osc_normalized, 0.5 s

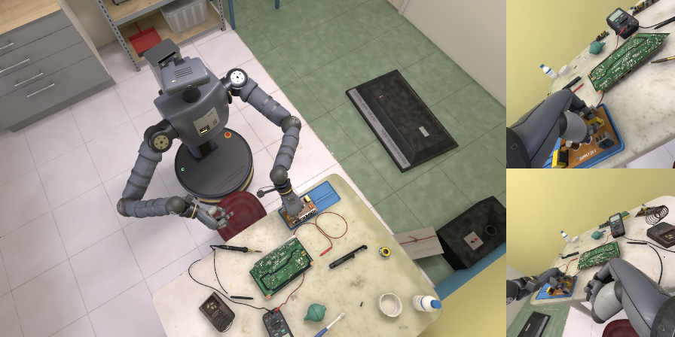R 532 -195 914, 24 88 -42, 95 -29 -8, 0, tips 21 44 80, 18 48 125, 6 44 75, -10 40 66, -22 39 60. L 683 9 804, 15 -3 -99, -97 17 -15, 0, tips 15 -36 124, 16 -57 126, 6 -45 63, -10 -43 56, -22 -41 51. Base. Camera 847 -287 2137, -31 22 -93, 65 76 -4

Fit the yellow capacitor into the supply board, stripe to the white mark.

[0.000, 0.000, 0.000, 0.000, 0.000, 0.000, 1.00, 0.000, 0.000, 0.000, 0.000, 0.000, 0.000, 0.000, 0.000, 0.000, 0.000, 0.000, 0.000, 0.000, 0.000, 0.000, 0.014, 0.010, -0.023, -0.052, 0.007, 0.084, 1.00, 0.000, 0.000, 0.000, 0.000, 0.000, 0.000, 0.000, 0.000, 0.000, 0.000, 0.000, 0.000, 0.000, 0.000, 0.000, 0.000, 0.000, 0.000]
